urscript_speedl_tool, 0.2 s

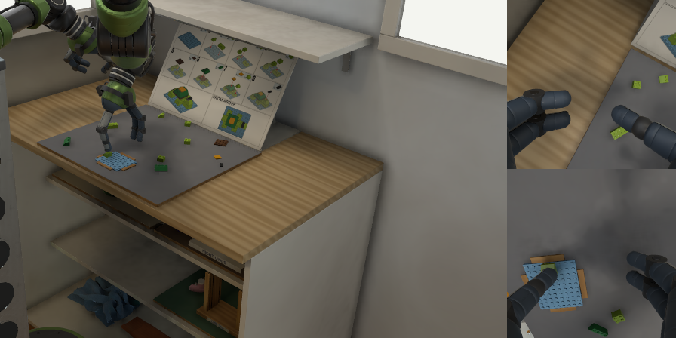R -269 740 1529, 8 100 -4, 63 -2 78, 74, tips 0 -46 145, 12 45 146, -12 45 147. L -374 636 1729, 12 87 49, 97 0 -23, 38, tips 0 28 129, 12 -27 130, -12 -27 130. Base. Camera 779, 4 46 89, 100 -8 0

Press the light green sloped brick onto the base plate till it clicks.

speedl(in_tool([0.003, -0.001, 0.041, 0.00, 0.00, 0.00]), a=5) # right
rq_move(105) # right
set_thumb([0.000, 0.000, 0.000]) # right
set_index([0.000, 0.000, 0.000]) # right
set_middle([0.000, 0.000, 0.000]) # right
speedl(in_tool([0.000, 0.000, 0.000, 0.00, 0.00, 0.00]), a=5) # left
rq_move(178) # left
set_thumb([0.000, 0.000, 0.000]) # left
set_index([0.000, 0.000, 0.000]) # left
set_middle([0.000, 0.000, 0.000]) # left
set_base([0.000, 0.000, 0.00])
